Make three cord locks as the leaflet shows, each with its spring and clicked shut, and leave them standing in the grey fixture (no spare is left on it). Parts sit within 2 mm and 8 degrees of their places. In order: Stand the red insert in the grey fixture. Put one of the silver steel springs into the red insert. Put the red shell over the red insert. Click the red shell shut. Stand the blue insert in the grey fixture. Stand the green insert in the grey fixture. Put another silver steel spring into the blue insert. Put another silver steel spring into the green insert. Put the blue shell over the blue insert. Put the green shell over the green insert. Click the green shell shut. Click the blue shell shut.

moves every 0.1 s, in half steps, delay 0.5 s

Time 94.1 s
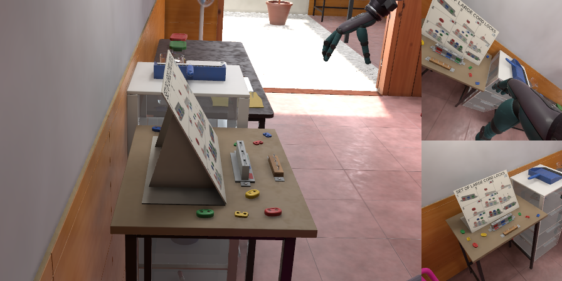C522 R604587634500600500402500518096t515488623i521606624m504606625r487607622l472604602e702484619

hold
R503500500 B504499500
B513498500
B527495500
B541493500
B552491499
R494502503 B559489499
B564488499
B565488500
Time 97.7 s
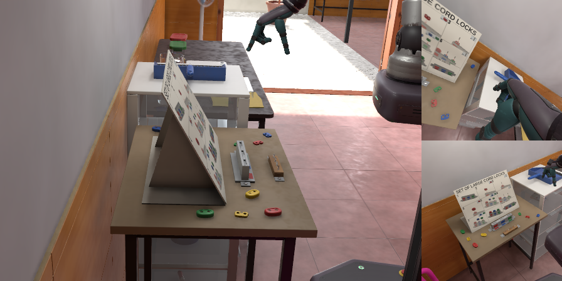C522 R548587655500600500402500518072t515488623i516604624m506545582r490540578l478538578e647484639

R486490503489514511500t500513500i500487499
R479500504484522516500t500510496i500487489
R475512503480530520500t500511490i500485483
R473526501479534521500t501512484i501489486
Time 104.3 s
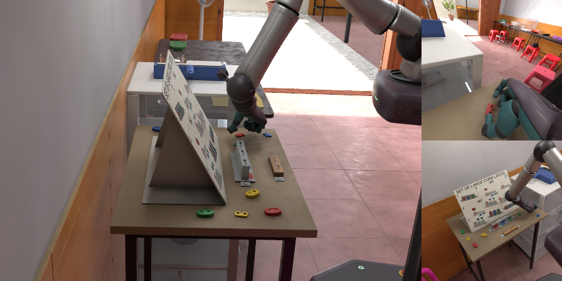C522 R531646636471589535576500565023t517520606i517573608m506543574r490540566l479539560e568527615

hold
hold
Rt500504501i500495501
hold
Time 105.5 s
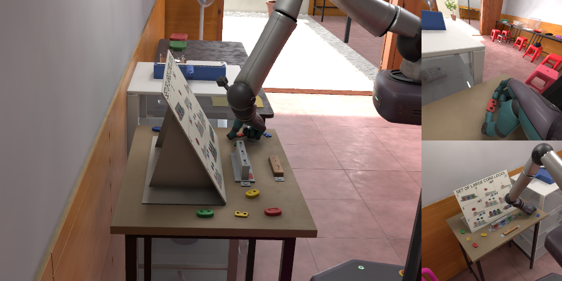C522 R530651635470589534575500566017t518524606i518567607m506543574r490540566l479539560e566530614

Rt499507499i501493498l501500497
Rm500500497r500500497
Rt499507498i501492497m500500497r500500497l501501498
Rm500500497l501501498
Rm500500497r500500497l500500498
Rm500500497l500500498
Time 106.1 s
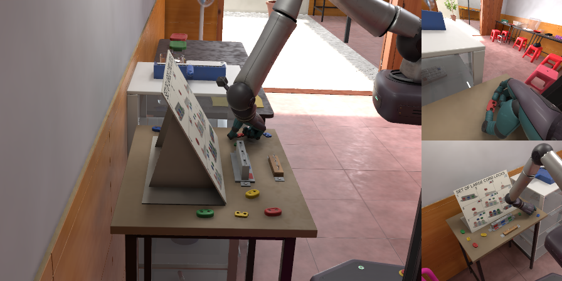C522 R530651635470589534575500566014t519526606i518566607m506543572r490540564l478539558e566531614

Rm500500497r500501497l500500498
hold
Rm500501497r500501498l500501498
R506502503
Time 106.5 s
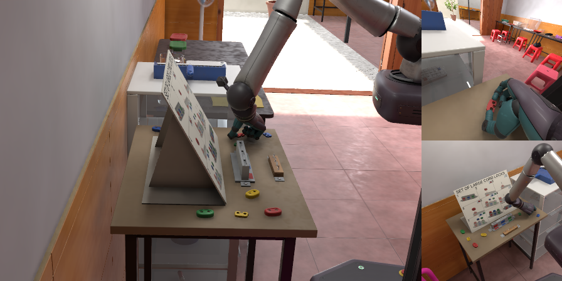C522 R530651635470589534575500566014t519526606i517566607m506543568r490540561l479540555e566531614

R506498503
R506490503m500501499r499501499l500501499
R503484503
R501478501t499505498i501492498r500501499
R501476501t499502498i501495498r500501499
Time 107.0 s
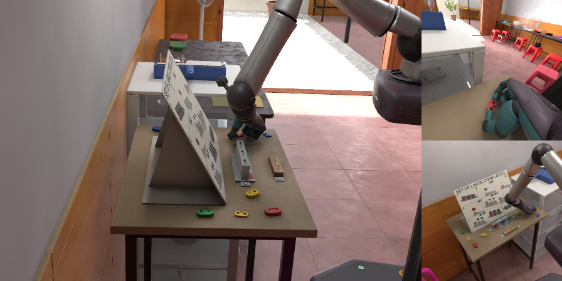C522 R530651635470589534575500566014t519526606i517566607m506544564r490541557l478541552e566530614

R501480501i501495498m500500501r500501500l501500501
R501484501m500499502r500500501
R501490501
Rr500500501l500499501
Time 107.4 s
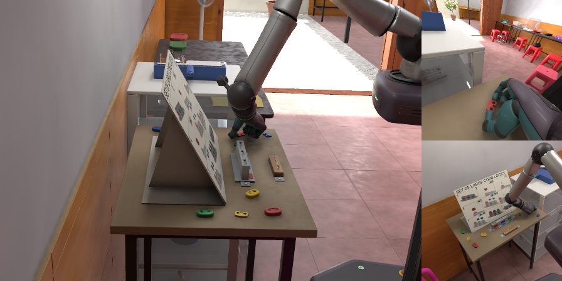C522 R530650635470589534575500566014t518526607i517566608m506545563r490542556l478542551e567529615

hold
hold
R504490496503494497500
R504480490506488494500
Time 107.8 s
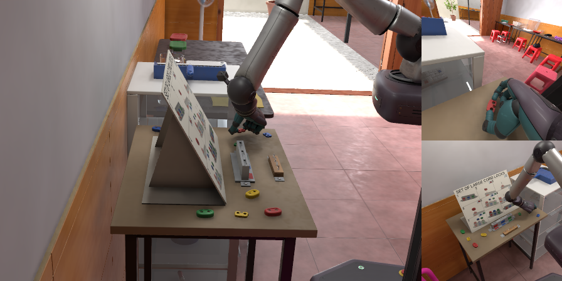C522 R530647635470589534575500566014t518526606i518566608m506545564r490542557l479542552e568527615

R504474482510478487500
R503472477511470483500
R504474473514464477500
R504476470516462476500
R506478469518460476500
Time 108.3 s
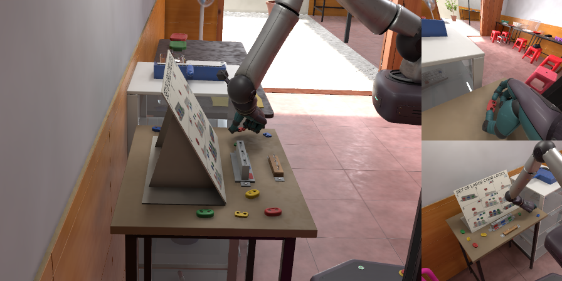C522 R531645635471589535573498568014t518526606i518566608m506544564r490542557l478541552e568526614

R504480467517458477500
R504480467517458477500e507494453
R504480467517458477500
R506480466518458479500
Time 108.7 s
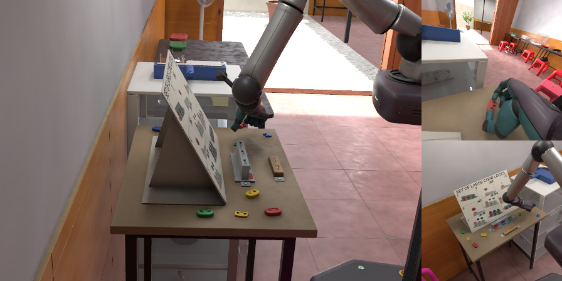C522 R531641631474590536559485579014t518526606i518566608m506544564r490542557l478541552e569525610

R504482465518458479500
R504482465518458479500
R503482463517458480500
R504484462517456480500
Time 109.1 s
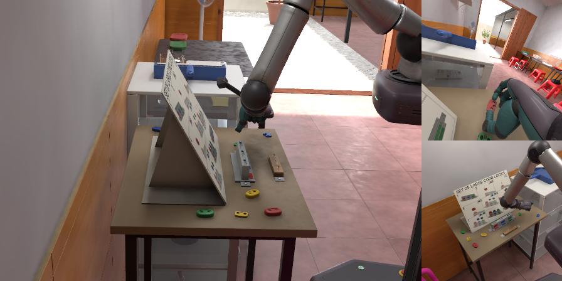C522 R532638625477589539536471588014t518526606i518566608m506544564r490542557l478541552e570524603

R504484462517456480500
R504486462517456480500t500501499m500500501
R503486460517458480500
R503486460517458480500
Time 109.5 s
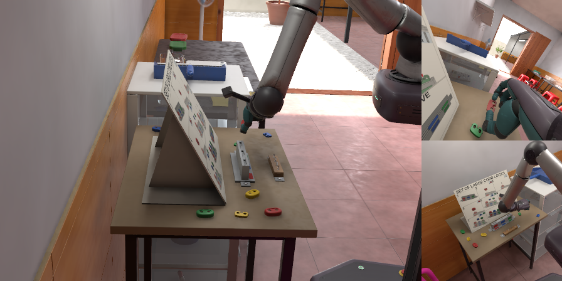C522 R532635619478588543511459590014t518526606i518566608m506544564r490542557l478541552e572523596

R503486460517456480500
R503488460517456480500
R503488460517456480500
R503490458516456482500
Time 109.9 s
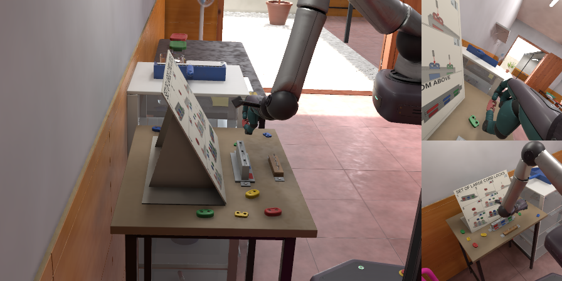C522 R532633613478586545483451585014t518526607i518566608m506544565r490542557l478541552e574521591

R501490459516456482500
R501490459516456482500
R501490462518456482500
R501492462518456482500
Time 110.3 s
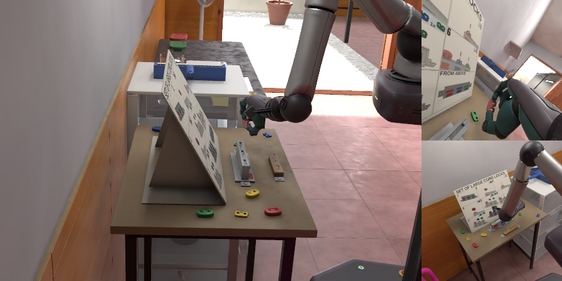C522 R532631607476584548458446573014t518526607i518566608m506544565r490542557l478541552e577520587

R501494462518456482500
R503494463518456484500
R503494463518456484500
R501496465520456486500
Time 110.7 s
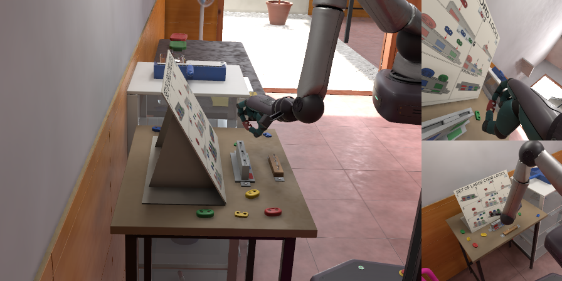C522 R532629600473582550436446555014t518526607i518565608m506544565r490542557l478541552e579517584

R500496466520456486500
R500498466520456486500
R501498467518456487500
R503498469520456489500
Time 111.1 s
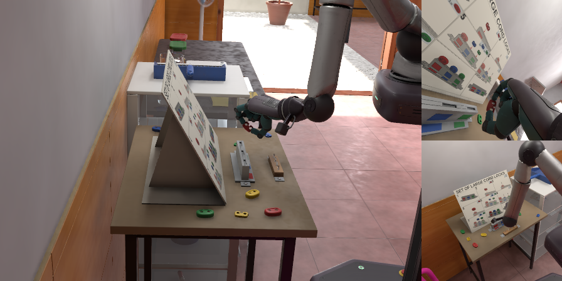C522 R532628593468580551420449531014t518526607i518565608m506544565r490542557l478541552e582516582

R503498469520454489500
R501498467521454490500
R500500469520454491500
R500500472520454491500
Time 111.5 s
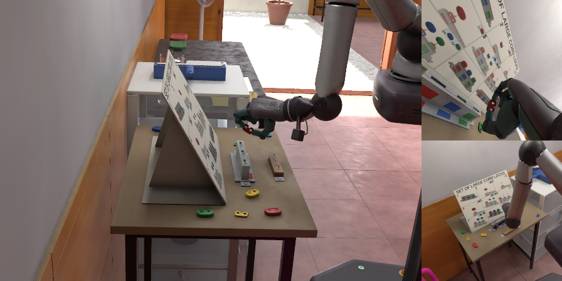C522 R531628588462577552412454504014t518526607i518565608m506544565r490542557l478541552e584514580

R501502473518454493500
R501502473518454493500
R501502473520454494500t500502499
R500502475518454496500i500496499
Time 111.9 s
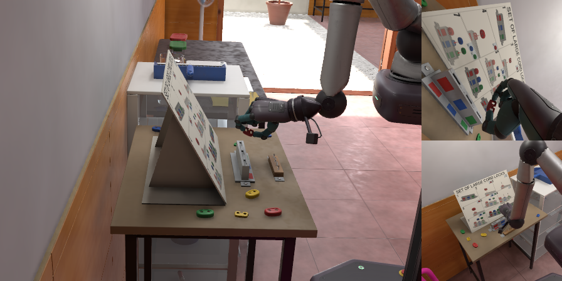C522 R531628582454573550411460476014t518526607i518565608m506544565r490542557l478541552e586513579

R500502475518452496500
R501504476518452496500t501503498i501495498m500500499
R500504477518452496500t500504498i501494497m500500498r500500499l500501499
R500506477518452499500t500505498i501493497
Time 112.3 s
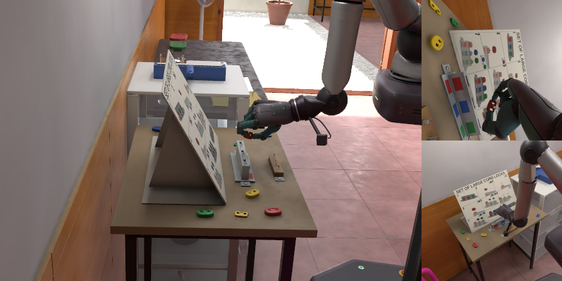C522 R530628577445570544419468450014t518526607i518565608m506544565r490542557l478541552e587512579

R500506477518452499500i501492497m500501499r500501499
R500508477518452499500t499506497
R500508477516452499500
R499508479516452499500m500500499r500500499
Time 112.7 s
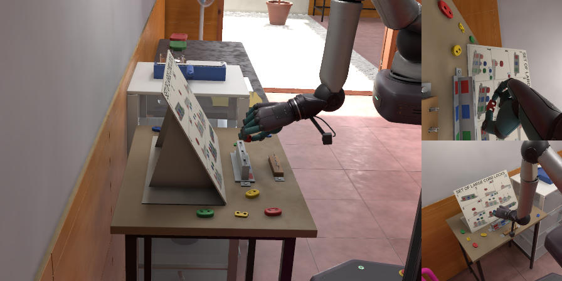C522 R530629573435567536435476428014t519526607i517566608m506544564r490542557l478541552e587511581

R500510477516452499500
R500510480517452500500
R500512480517454500500
R500512483514456500500
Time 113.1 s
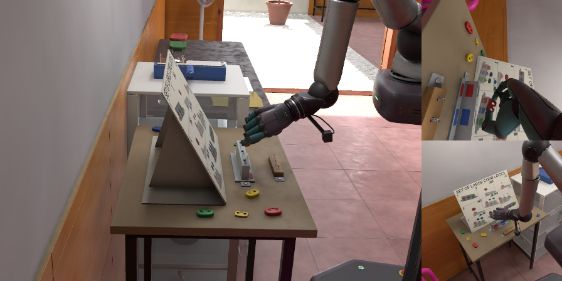C522 R529630568428565524457485411014t519526607i517565608m506545563r490543556l478542551e586511583

R500514486511462500500
R500514489508470500500
R500512492507478501500t499504497i501494497
R501510496506486500500t500502498i501496498m500500501
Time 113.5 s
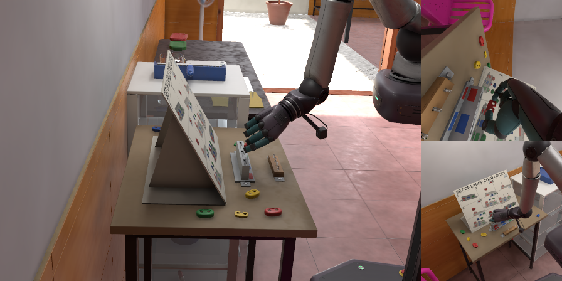C522 R529632564423563510482494402014t519526607i517565608m506545562r490543556l478542551e584511585

R501508499r500500501
Rt499501499m500499502l501499501
R503502500r500499501
hold
